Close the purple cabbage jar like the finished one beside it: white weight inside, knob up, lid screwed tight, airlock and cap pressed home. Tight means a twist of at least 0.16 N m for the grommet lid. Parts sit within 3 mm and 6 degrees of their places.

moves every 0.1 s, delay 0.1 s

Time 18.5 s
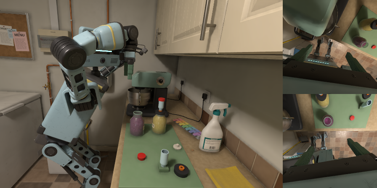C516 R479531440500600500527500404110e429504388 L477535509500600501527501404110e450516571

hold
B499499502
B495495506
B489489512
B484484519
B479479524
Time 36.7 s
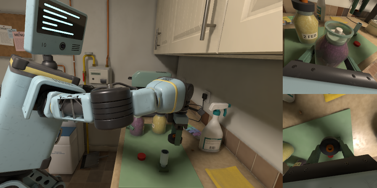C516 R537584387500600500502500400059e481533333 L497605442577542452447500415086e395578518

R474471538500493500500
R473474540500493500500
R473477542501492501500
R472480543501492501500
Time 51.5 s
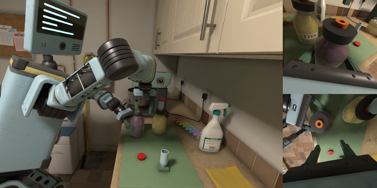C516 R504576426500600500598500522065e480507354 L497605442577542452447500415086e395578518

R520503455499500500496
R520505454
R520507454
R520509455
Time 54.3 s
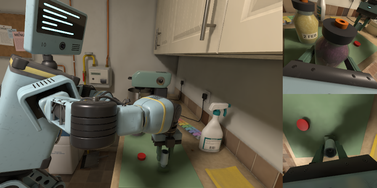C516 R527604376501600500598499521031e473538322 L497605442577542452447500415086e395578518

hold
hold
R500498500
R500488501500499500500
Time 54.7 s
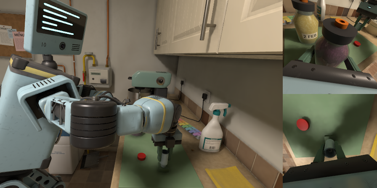C516 R527604376501600500598499521030e473538322 L497605442577542452447500415086e395578518

R499476503
R495472511500496500500
R492473520500493500500
R490475524500492501500e510511507
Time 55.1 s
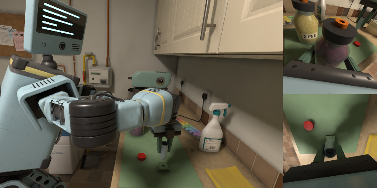C516 R525595379501600500597499526030e473537322 L497605442577542452447500415086e395578518

R489477525500493501500e507489510
R487479527500493500500e504469514
R486478531500492500500
R484475537501490500500
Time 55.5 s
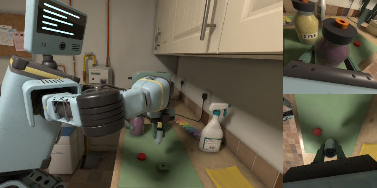C516 R520585391501600499593500536030e476533326 L497605442577542452447500415086e395578518

R483474542501489500500
R481475544501489500500
R480477545501489500500
R481478545500489500500
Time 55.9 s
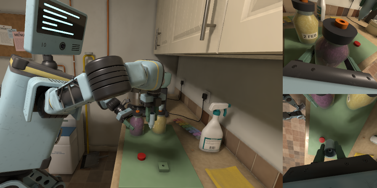C516 R511574409501600500586500551030e478517338 L497605442577542452447500415086e395578518

R481479545500489500500
R481481545501489500500
R481484546501489501500
R481489545501489501500e503487537
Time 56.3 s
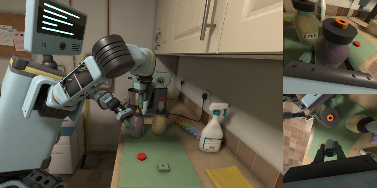C516 R501565431500600499575500567030e478502359 L497605442577542452447500415086e395578518

R483497539501491500500e507498531
R488506527501493500500e509505520
R494509515500495500500e507505512
R498505506
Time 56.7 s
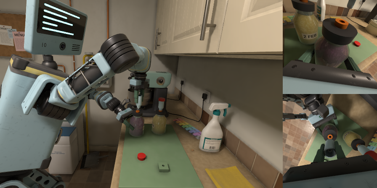C516 R496566443500600500567500574030e480502368 L497605442577542452447500415086e396578518

R499502501
hold
hold
hold
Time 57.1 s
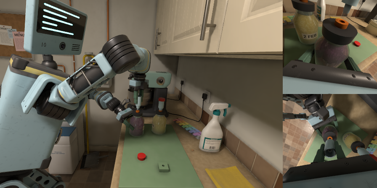C516 R495567444500600500566500575030e481502369 L497605442577542452447500415086e395578518

R500502500
R500504500
R500506500
R500507500
R500507500501500500500
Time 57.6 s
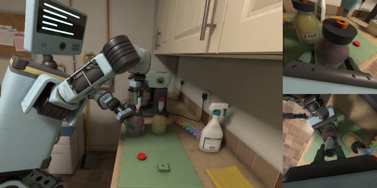C516 R495568444500600500566500575030e481502369 L497605442577542452447500415086e395578518

R500506500
R500504499
hold
R500500500
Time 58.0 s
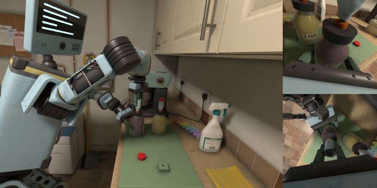C516 R495571444500600500566500575030e482503369 L497605442577542452447500415086e395578518

hold
R500501500
R500505500
R500510500
R500512499
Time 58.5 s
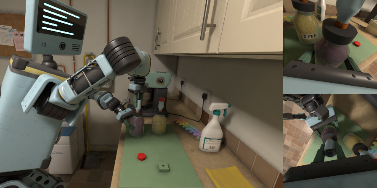C516 R495572445500600501566499575030e482503369 L497605442577542452447500415086e395578518

R500517499
R501517499
hold
hold
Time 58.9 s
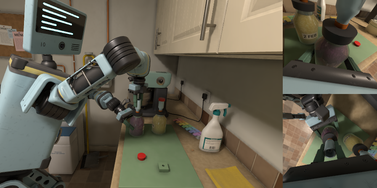C516 R495572445501600501566499575030e482503370 L497605442577542452447500415086e396577518

hold
R501511498
R501507498
R501502498
R501498499
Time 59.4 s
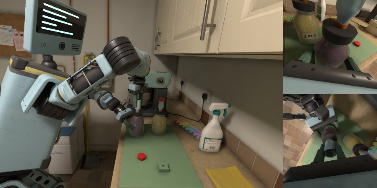C516 R495572445500600501566499575030e482503370 L497605442577542452448500415086e395578518

hold
R501498499
hold
hold
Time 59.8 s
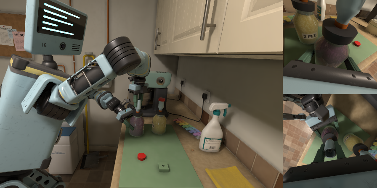C516 R495572445500600501566499575030e482503369 L497605442577543452447500415086e396577518

R500498499499500500526
R500498500
hold
hold
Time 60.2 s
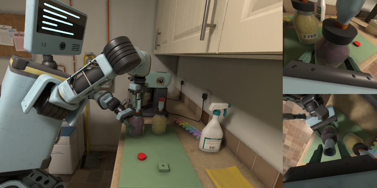C516 R495571444500600500566500575054e481503369 L497605442577542452447500415086e396578518

R500499500
R500488500e499499498
R500477497e497497495
R502479485
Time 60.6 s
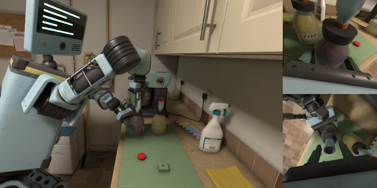C516 R495568444500600500566500575056e481503369 L497605442577542452447500415086e396578518

R504489470
R506506459
R507520454
R506529454e502532455
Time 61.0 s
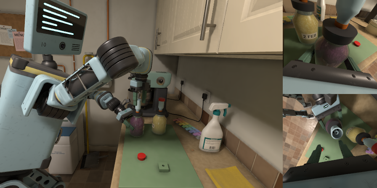C516 R498566431500600500566500575056e480505358 L497605442577542452447500415086e396577518

R506531455e501538456
R506533456
R506534458
R505536460
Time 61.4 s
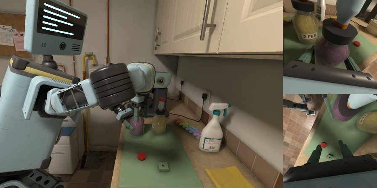C516 R501580411500600500567500575056e480521339 L497605442577542452447500415086e396578518

R505538461
R504539466
R503539472500499500506e489583485
R502533481
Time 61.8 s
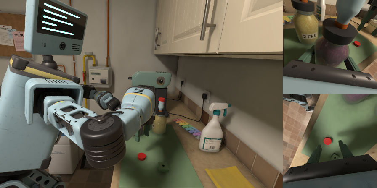C516 R503596396500600501566499575056e478551324 L497605442577542452447500415086e395578518

R502524488
R501513495
hold
hold
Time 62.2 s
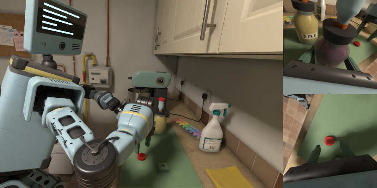C516 R504605391500600501566500575062e474568322 L497605442577542452447500415086e395577518

hold
hold
hold
R500512499499500500500
R499524498
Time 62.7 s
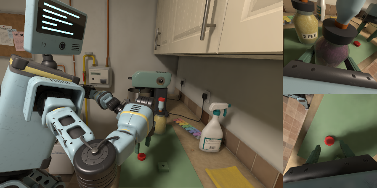C516 R504605391500600500566500575062e474568322 L497605442577542452447500415086e395577518

R499527498
R499521499
R500512499
R500504500
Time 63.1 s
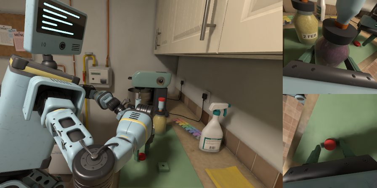C516 R504615390500600499566501575062e472572321 L497605442577542452447500415086e395577518

hold
R500500500500500500460
R500500500500500500460
R500500500500500500460
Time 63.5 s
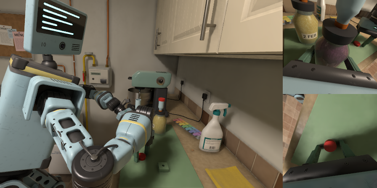C516 R504616390500600500566500575058e472572321 L497605442577542452447500415086e395577518

R500500500500500500460
R500500500500500500490
R500500500500500500490
R500500500500500500490
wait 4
R500488501
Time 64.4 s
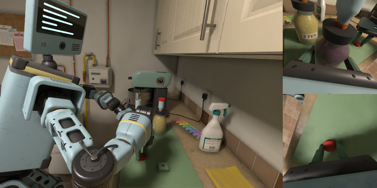C516 R504616391500600500566500575038e472572321 L497605442577542452447500415086e395577518

R500476503
R499465510500499500500
R497459517
R497456522500499500500e515425512
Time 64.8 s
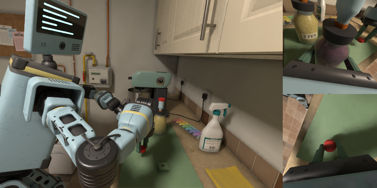C516 R503605393500600499565500576038e475566322 L497605442577542452447500415086e395577518

R497457526500498500500e510420517
R497458529e507430525
R496460533
R496462534501499500500
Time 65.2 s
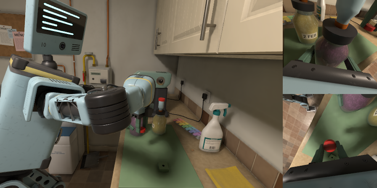C516 R502586405501600499564501577038e479534330 L497605442577542452447500415086e396578518

R496463535501498500500
R495464536500498500500
R495465537500498500500
R495466538
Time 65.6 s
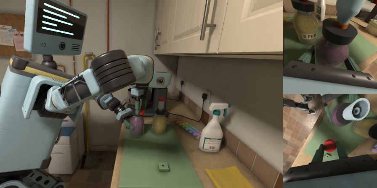C516 R499570421501600499562500579038e480513345 L497605442577542452447500415086e395578518

R496468539501498500500
R496474540e499480538
R495481538500499500500e500486537
R496494529500499500500
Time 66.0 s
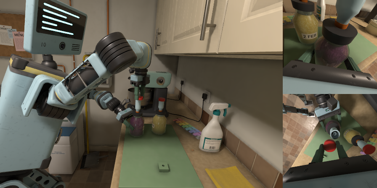C516 R496557438500600499560500580038e478501361 L497605442577542452447500415086e395578518

R498505518e504501516
R499506508e505505506
hold
hold
